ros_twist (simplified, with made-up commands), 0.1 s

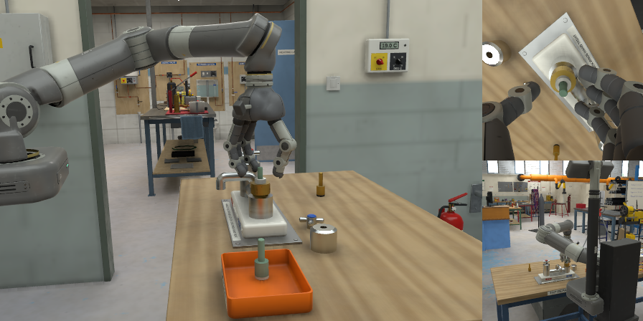R 599 -131 157, 0 0 -100, -67 75 0, 66, tips 0 -45 176, 30 31 178, 0 45 178, -30 31 178. Camera 304 -1018 349, 27 95 -19, 96 -28 -3

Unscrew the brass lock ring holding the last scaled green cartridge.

twist: {linear: {x: 0.003, y: -0.001, z: -0.105}, angular: {x: 0.00, y: 0.00, z: 0.00}}
gripper: {position: 0.066}
thumb: {thumb_x: 0.000, thumb_y: 0.000, thumb_z: 0.000}
index: {index_x: 0.000, index_y: 0.000, index_z: 0.000}
middle: {middle_x: 0.000, middle_y: 0.000, middle_z: 0.000}
ring: {ring_x: 0.000, ring_y: 0.000, ring_z: 0.000}
